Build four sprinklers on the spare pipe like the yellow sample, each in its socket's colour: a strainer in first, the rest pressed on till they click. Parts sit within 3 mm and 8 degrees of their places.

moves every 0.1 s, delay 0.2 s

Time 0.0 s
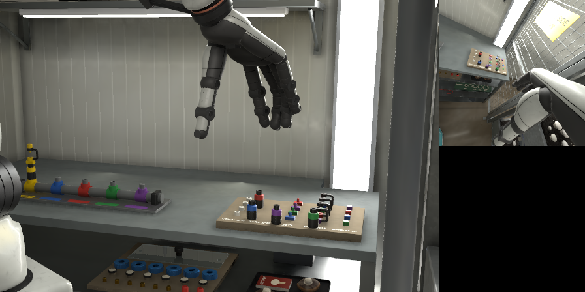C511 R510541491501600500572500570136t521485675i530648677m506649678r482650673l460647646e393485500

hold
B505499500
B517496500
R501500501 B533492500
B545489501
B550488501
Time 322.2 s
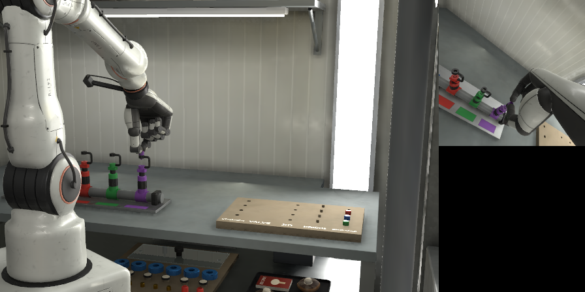C511 R450585636500600500528500596000t525551655i526580657m510564590r485561580l469559573e417485510

Rt500506497
Ri501494498
Rt501511495i502490495m500499501r500499501l501500501
R501502498t502518491i503483491m500499502
R501503497t504527485i505476485
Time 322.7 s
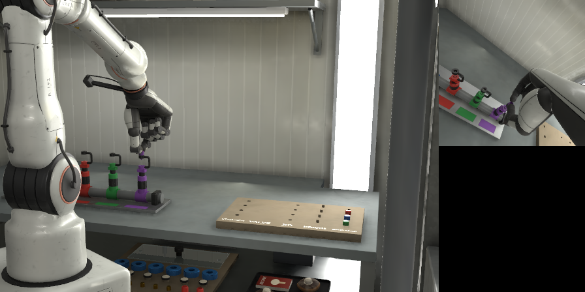C511 R450585636500600500528500596000t524551655i526580657m510564590r486561581l469559573e417485510

Rt504528483i505474483m500501499r500501499
Ri506474483l500500499
Rr500501498l500501499
R500504499m500500499
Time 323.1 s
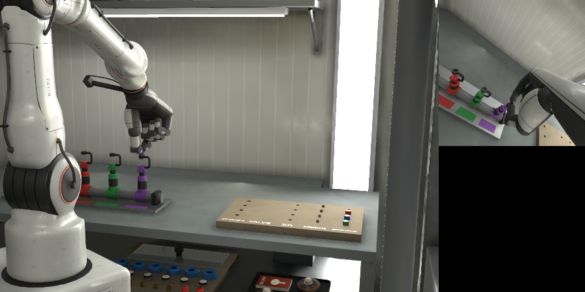C511 R450585636500600500528500596000t524551655i526580657m509564590r486561581l469559573e417485510

R500506499
R501508499
R501510498
R501512498
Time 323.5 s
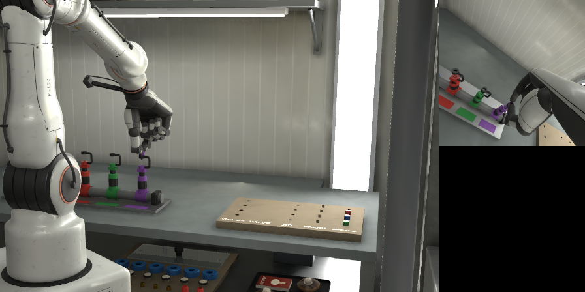C511 R450585636500600501528499596000t523551655i526581657m510564589r486561580l468560573e417485510

R500514497
R500515497
R500515497
R500514497t505528485
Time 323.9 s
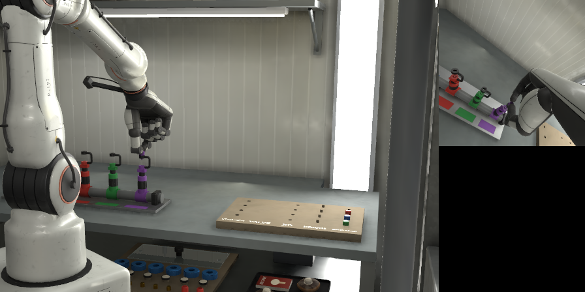C511 R450585636500600501528499596000t523551654i526581656m510564589r486561580l468560573e417485510

R500509497
R500506498
R500503499
R500501499
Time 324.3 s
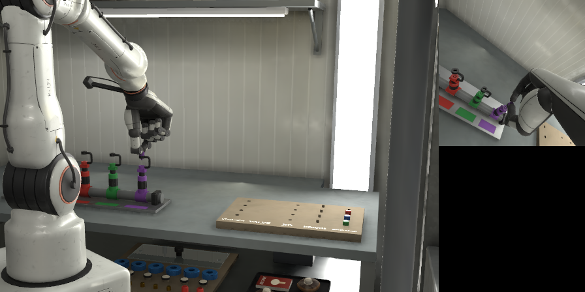C511 R450585636500600501528499596000t523551654i526580656m510564589r486561580l469560573e417485510

R501501499
hold
hold
hold
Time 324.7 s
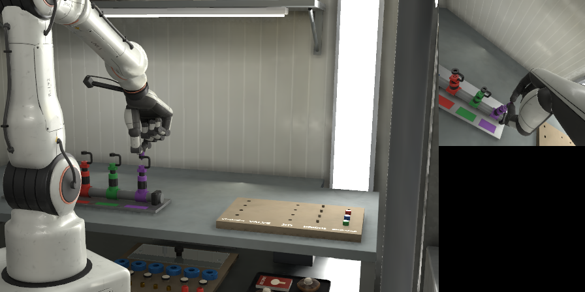C511 R450585636500600500528500596000t523551655i526580657m510564589r486561580l468560573e417485510

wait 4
R500500499t505524487i505477486
Rt502511495i502490495
R501500499t500499500i500501500
hold
Rt500498500i500502500
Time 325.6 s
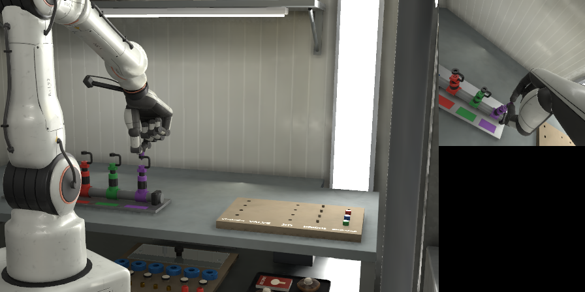C511 R450585636500600500528500596000t523551655i526580657m510564589r486561580l469560573e417485510

Rt500497500i500503500
Rt500495500i499506500m500500501r500500501l500500501
R500499499t501496500m500499507r500500504l500500504
R500497499t501498500m500497510r500497508l501497507
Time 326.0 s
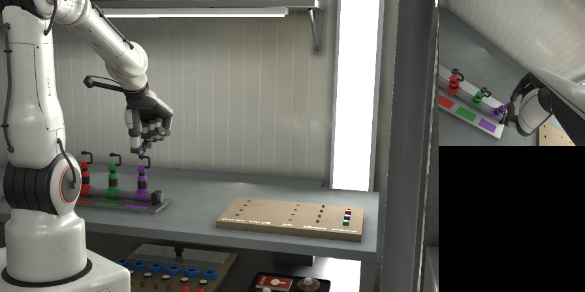C511 R450585636500600500528500596004t523548655i526583657m510564589r486561580l468560573e417485510

R500495499i500501500m499498511r500498505l502495506
R500493499m499500508r500496506l501498506
R502492499m500500503r500497505l501499504
R508488496500501500500m500501503r500498504
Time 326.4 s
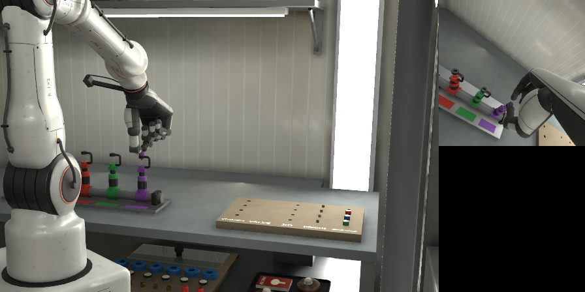C511 R450584636500600500528500596007t524545655i525587657m509561601r486559587l469555580e417485509

R516486493500502500500r500500503l501500502
R530491487500505500500r500501502
R543498481500507500500m500500501
R552504477500508500500
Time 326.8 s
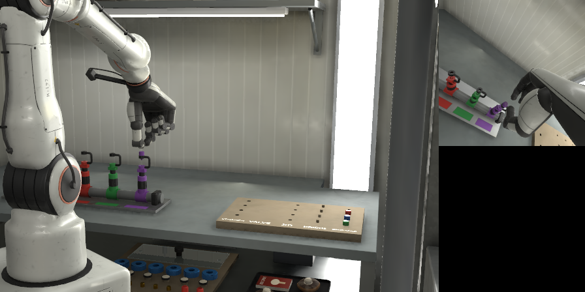C511 R455579634500600500530500595008t524545655i525588657m509562605r486556593l470555584e416485508

R557508476500509500500
R558511475499509499500
R559511475499509499500
R559511475500509499500
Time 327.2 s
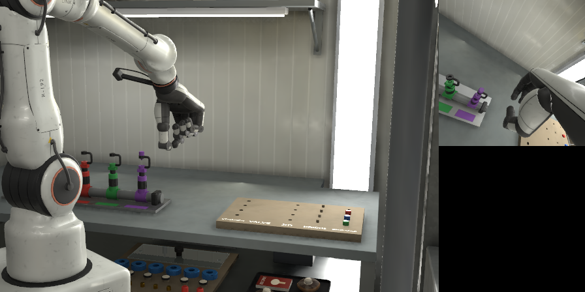C511 R478581624499600501542500591008t524545655i525588657m509562605r486557593l470556584e416485511

R559512475500509498500
R559512474499510498500
R560511474499510499500
R559511475499509499500
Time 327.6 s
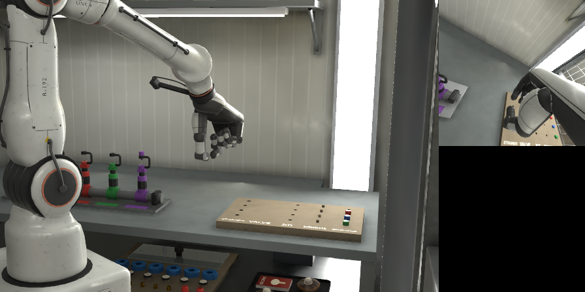C511 R504586614499600501554500584008t524545655i525588657m509562605r486557593l470556584e422485518

R559512475499509498500
R558512475500510498500
R558511475500510498500
R558511475499509498500
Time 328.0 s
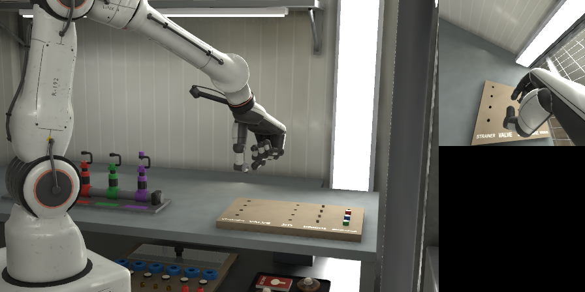C511 R530591603498600500565501576008t524545655i525588657m509562605r486557593l470556584e434487524

R558511475499509498500
R558512475500509498500
R558512475500509498500
R552511478499508498500
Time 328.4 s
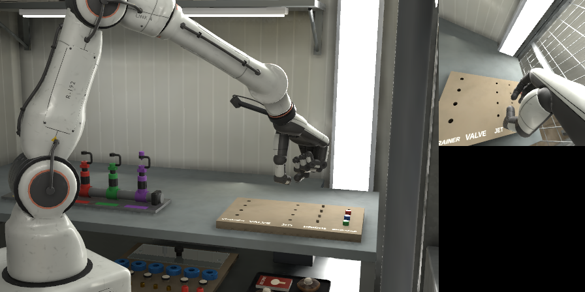C511 R555596592499600500575501566008t524545655i525588657m509562605r486557593l470556584e450492528

R543509482499506498500
R531508487500504498500
R521506491500503498500
R510503496
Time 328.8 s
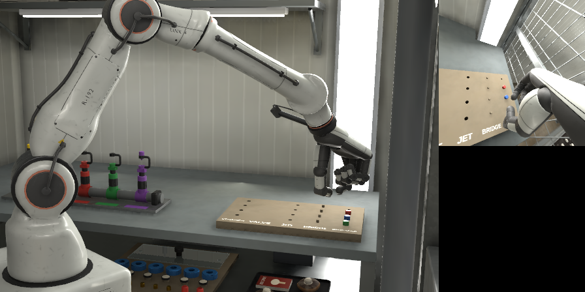C511 R577601583499600500582501558008t524545655i525588657m509562605r486557593l470556584e463499529

hold
R499499500
hold
hold
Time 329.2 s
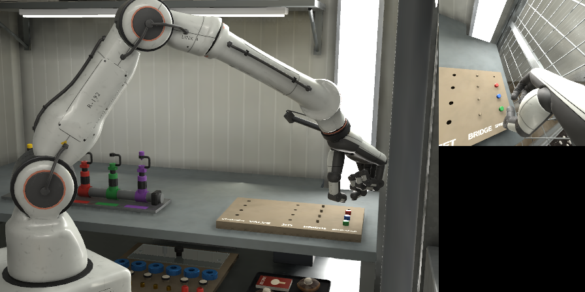C511 R581603582500600500583500556008t524545655i525588657m509562605r486557593l470556584e465500530

hold
R498499500
hold
R498498500
R499498500
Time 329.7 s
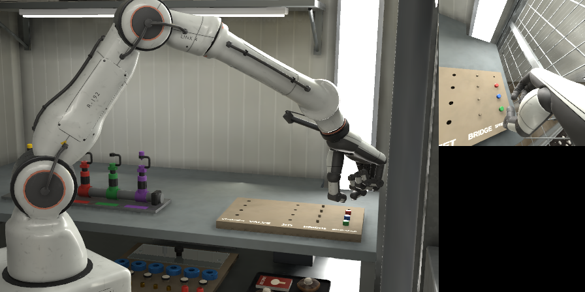C511 R581603582500600500583500556008t524545655i525588657m509562605r486557593l470556584e465499530

hold
hold
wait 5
R499509500
R499519501t500501500
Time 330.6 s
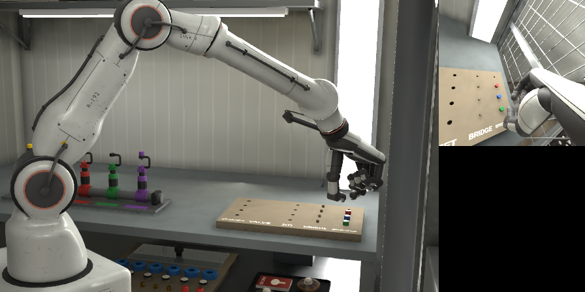C511 R581602582500600500583500556008t524545655i525588657m509562605r486557593l470556584e464499530

R498525501i500499500
R498525500t500502500i500498500
R498521499t500502499i500497499m500500499
R499515500t500501500i500498500m500500501
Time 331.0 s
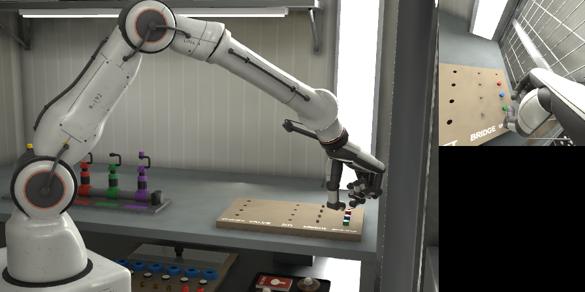C511 R580611582500600500583500556007t524546655i525587657m509562605r486557593l470556584e468502531

R500507500m500500501
hold
hold
Rt500502500i500497500
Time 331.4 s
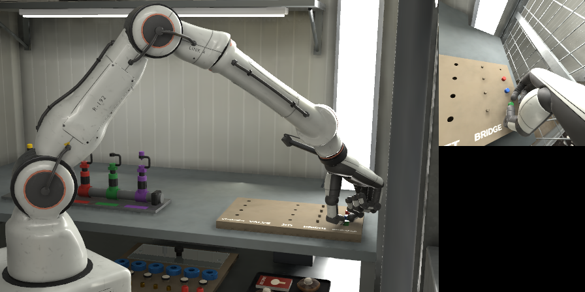C511 R580617583500600500583500556004t524548655i525586657m509561606r486557593l470556584e469503531

Rt500505500i501494500
hold
Rt500504500i501494500
Rt500500499i500498499
Rt501504497i501495496m500500497r500501498l500500498
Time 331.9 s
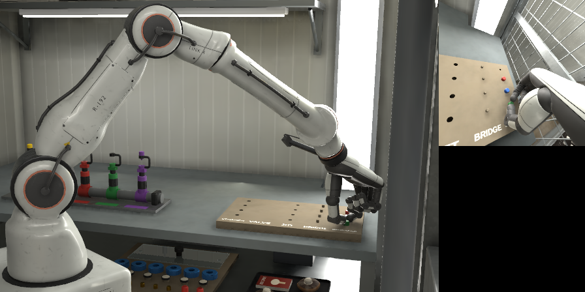C511 R581617582500600500583500556000t524551655i526581658m509561606r486557593l470556584e469503531

Rt501507496i501492495m500499495r500500496l501500496
Rt501509496i501492496r500500496
Rt501510495m500500495r500500496l501501496
Rm500500495r500500496l501501496
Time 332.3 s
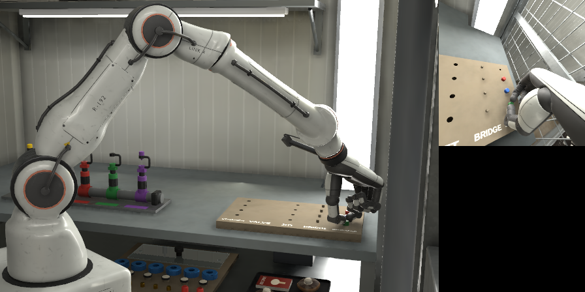C511 R580617582500600500583500556000t524550655i526580656m509561602r486557590l470556581e469503531

Ri502491496m500500495r500501496
Rm500500496r500501496l500501497
Rm500500496r499501496l500501497
Rm500500496r499501496l500501497
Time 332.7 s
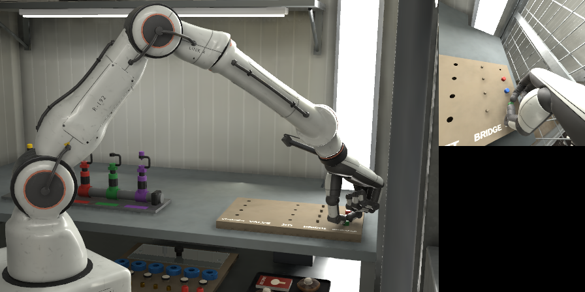C511 R580617582500600500583500556000t524551655i526580657m509561596r487557585l470557577e469503531

R499496500
R499493499m500502498r500502498l500501498
R499488499
R498485500m500502498r500502499l500501499
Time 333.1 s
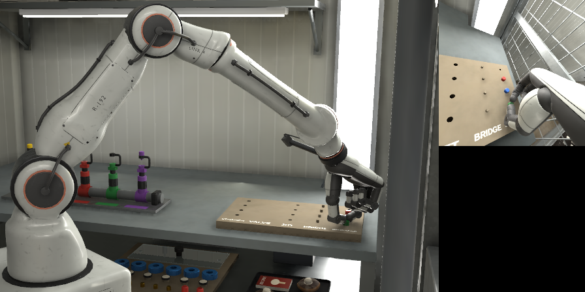C511 R580616583500600500583500556000t524551655i526580657m509561591r486558581l470558574e469503531

R493482502
R486480505500498500500
R473478510500496500500
R460479515500495501500
